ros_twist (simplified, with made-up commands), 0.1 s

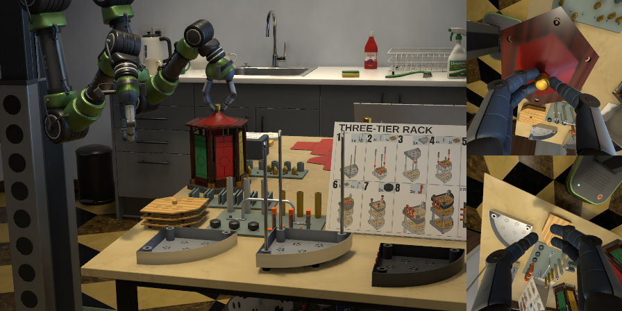R 404 -398 263, 0 0 -100, -49 87 0, 19, tips 0 -18 145, 12 18 147, -12 17 146. L 483 92 261, -8 0 -100, 99 14 -8, 13, tips 0 15 144, 12 -16 146, -12 -15 146. Base. Camera 1209 -2120 639, -29 93 -22, 96 29 -2

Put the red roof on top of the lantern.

right_twist: {linear: {x: 0.000, y: 0.000, z: 0.000}, angular: {x: 0.00, y: 0.00, z: 0.00}}
right_gripper: {position: 0.019}
right_thumb: {thumb_x: 0.000, thumb_y: 0.000, thumb_z: 0.000}
right_index: {index_x: 0.000, index_y: 0.000, index_z: 0.000}
right_middle: {middle_x: 0.000, middle_y: 0.000, middle_z: 0.000}
left_twist: {linear: {x: 0.003, y: 0.001, z: -0.022}, angular: {x: 0.00, y: 0.00, z: 0.00}}
left_gripper: {position: 0.000}
left_thumb: {thumb_x: 0.000, thumb_y: 0.000, thumb_z: 0.000}
left_index: {index_x: 0.000, index_y: 0.000, index_z: 0.000}
left_middle: {middle_x: 0.000, middle_y: 0.000, middle_z: 0.000}
cmd_vel: {linear: {x: 0.000, y: 0.000}, angular: {z: 0.00}}
